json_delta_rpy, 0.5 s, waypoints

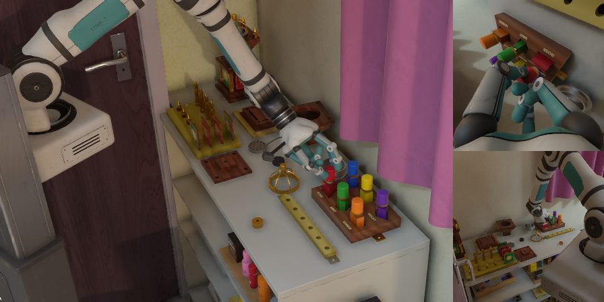R 544 -411 88, 8 -70 -71, 92 33 -22, 20, tips 0 -15 145, -22 7 87, -9 -14 111, -12 18 149, -39 -13 146. Base. Camera -594 -1286 1115, 57 61 -55, 69 -72 -8

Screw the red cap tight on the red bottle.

{"arm": {"position": {"x": 3.6, "y": 0.6, "z": -0.9}, "rotation": {"roll": -0.1, "pitch": 0.0, "yaw": -25.2}, "grip": 0.04, "thumb": {"thumb_x": 0.0, "thumb_y": 12.5, "thumb_z": -7.8}, "index": {"index_x": 1.4, "index_y": -0.8, "index_z": 6.2}, "middle": {"middle_x": -2.1, "middle_y": -2.3, "middle_z": -6.6}, "ring": {"ring_x": 9.6, "ring_y": -19.5, "ring_z": -11.2}, "little": {"little_x": 0.1, "little_y": 0.0, "little_z": -0.1}}, "base": {"forward": 0.4, "left": 0.1, "turn_left": 0.0}}
